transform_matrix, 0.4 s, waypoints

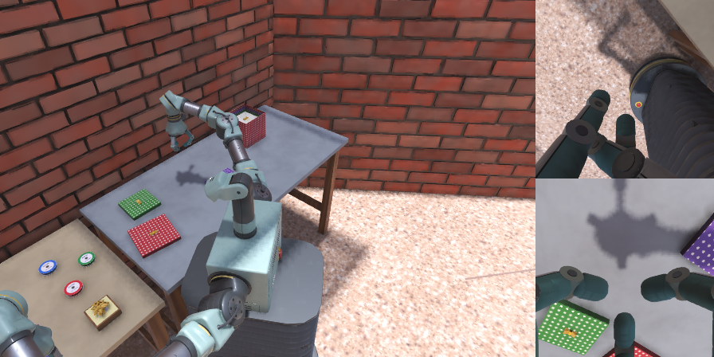R 484 -589 1003, -1 0 -100, -85 53 1, 30, tips 0 -23 133, 20 12 132, -20 11 132. L 404 425 1083, 0 0 -100, 69 -72 0, 32, tips 0 -34 130, 16 -14 157, -15 -7 155. Base. Camera -160 666 1936, 14 -75 -64, -99 -17 -1
right matrix: -0.528 -0.849 -0.006 0.484 -0.849 0.528 0.005 -0.589 -0.001 0.007 -1.000 1.003; gripper: 0.030; thumb: 0.000 -0.023 0.133; index: 0.020 0.012 0.132; middle: -0.020 0.011 0.132
left matrix: 0.719 0.695 -0.004 0.404 0.695 -0.719 -0.003 0.425 -0.005 -0.001 -1.000 1.083; gripper: 0.032; thumb: 0.000 -0.034 0.130; index: 0.016 -0.014 0.157; middle: -0.015 -0.007 0.155
base: 0.000 0.000 0.000

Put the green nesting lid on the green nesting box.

right matrix: -0.502 -0.865 -0.004 0.483 -0.865 0.502 0.008 -0.590 -0.005 0.008 -1.000 0.998; gripper: 0.032; thumb: 0.000 -0.025 0.133; index: 0.022 0.012 0.132; middle: -0.022 0.013 0.132
left matrix: 0.719 0.695 0.000 0.400 0.695 -0.719 0.002 0.419 0.001 -0.002 -1.000 1.087; thumb: 0.000 -0.033 0.130; middle: -0.015 -0.008 0.155
base: 0.003 0.004 0.001
